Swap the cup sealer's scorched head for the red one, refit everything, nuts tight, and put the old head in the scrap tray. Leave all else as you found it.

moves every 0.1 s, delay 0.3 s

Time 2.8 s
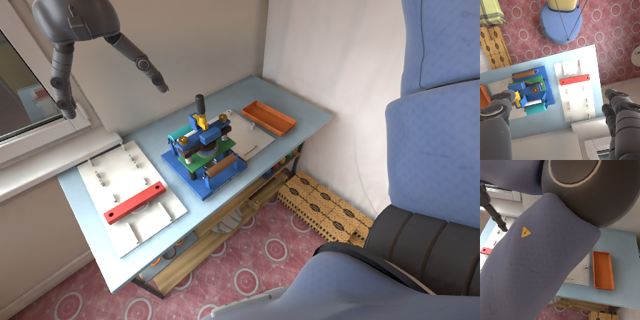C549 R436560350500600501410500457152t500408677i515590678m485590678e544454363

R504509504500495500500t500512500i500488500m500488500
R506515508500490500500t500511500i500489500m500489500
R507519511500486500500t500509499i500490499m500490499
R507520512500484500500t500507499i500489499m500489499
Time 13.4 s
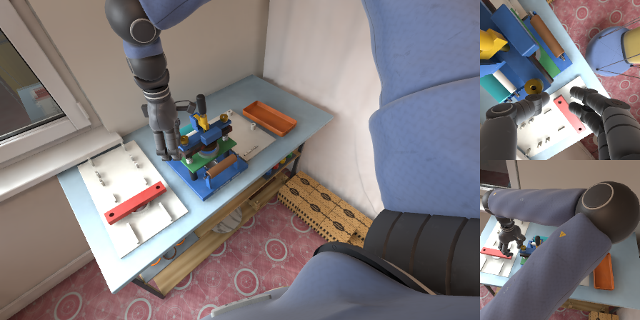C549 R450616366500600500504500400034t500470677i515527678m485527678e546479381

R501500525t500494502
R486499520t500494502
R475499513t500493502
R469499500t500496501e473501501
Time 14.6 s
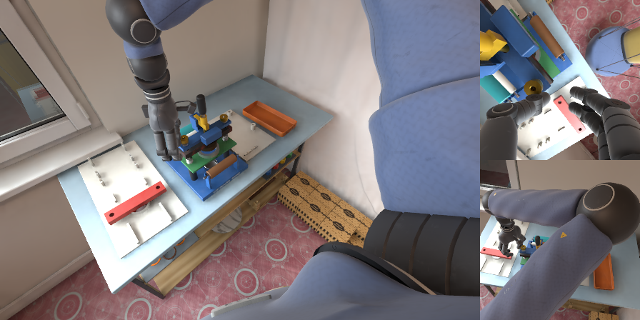C549 R452617365500600500504500400031t500473676i515527678m485527678e547480382

R501500524t500495501
R486499520t500494501
R475499512t500496501
R471498499
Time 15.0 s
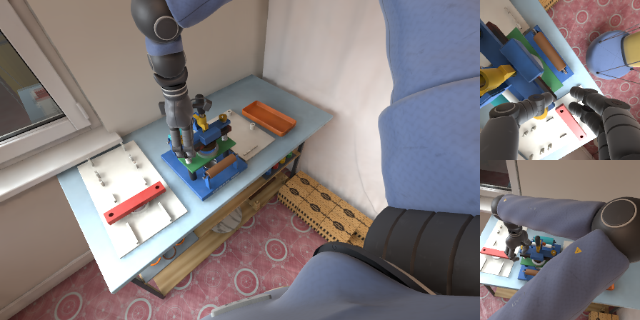C549 R460616370500600500503500400029t500475676i515527678m485527678e556480382

R473499488e474500500
R485499480t500505499e483499499
R498499476t500505499e495500500
R512499478t500504499e509500500
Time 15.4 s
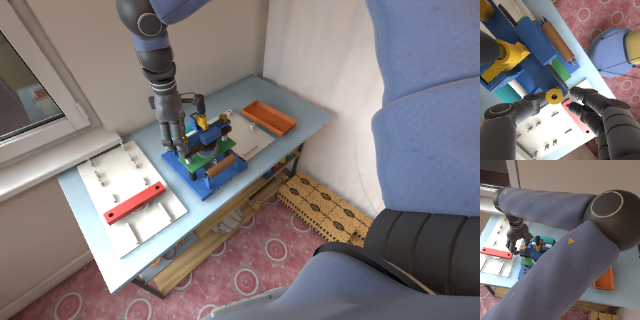C549 R451616373500600500503500400038t500466678i515527678m485527678e550481382

R522499484t500503499
R528500498t500501500
R526500512t500497501
R514500521t500495501
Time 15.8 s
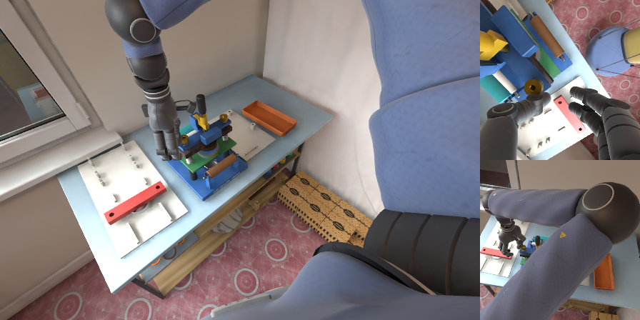C549 R452616365500600500504500400029t500475676i515527678m485527678e547479381

R501499525t500493501
R486499520t500494501e491502502
R477498514t500496501e482500501
R481496510
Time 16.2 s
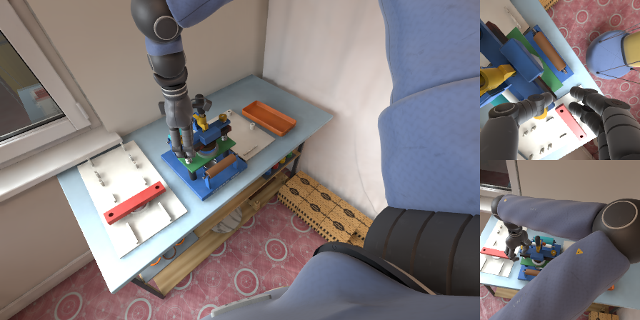C549 R460617370500600500503500400029t500475676i515527678m485527678e556480382

R492495508
R500495506t500502500
Rt500502500
Rt500502500
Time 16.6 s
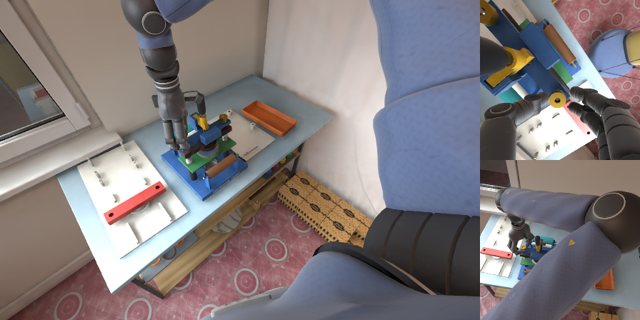C549 R454616376500600500503500400035t500469677i515527678m485527678e552480382

hold
hold
R499498498
hold
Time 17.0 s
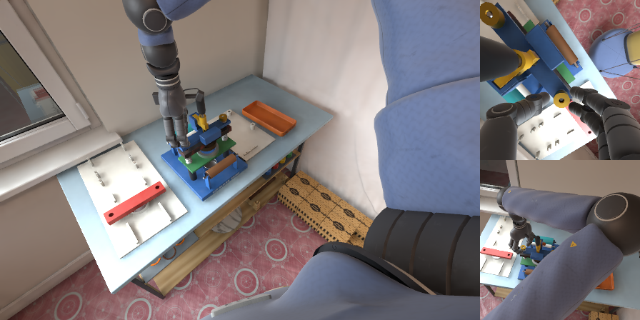C549 R454615378500600500503500400033t500471677i515527678m485527678e552480382

R499498498
hold
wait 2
Rt500505500i500495500m500495500
hold
